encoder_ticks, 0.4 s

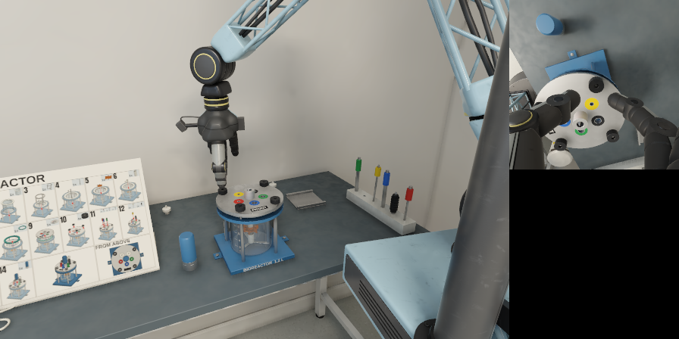R joints -23 22 28 108 -16 52 69, 490 431 225, 5 0 -100, 99 -16 5, 36, tips 0 -30 176, 30 124 158, 0 28 178, -30 124 157. Torso joints 453. Base. Camera -278 473 535, 92 -15 -37, -18 -98 -4
1785,2294,2369,3278,1867,2638,2830,36,0,-30,176,30,124,158,0,28,178,-30,124,157,453,0,0,2048

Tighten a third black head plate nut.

1889,2273,2492,3323,1853,2621,2397,36,0,-30,176,30,126,157,0,29,178,-30,124,158,452,0,0,2048
